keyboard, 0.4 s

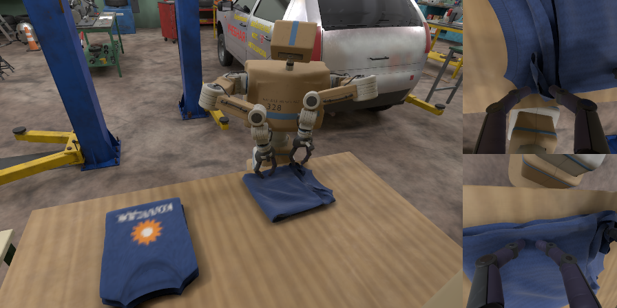R 190 762 897, 26 97 2, 93 -26 25, 17, tips 0 -33 146, 0 0 146. L 333 742 959, -2 100 -6, -96 -4 -27, 29, tips 0 23 146, 0 -22 146. Base. Camera 1574, 1 59 81, 100 -2 0

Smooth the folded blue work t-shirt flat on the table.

R> a1 f5 x7 thumb 0 5 0 L> f7 w1
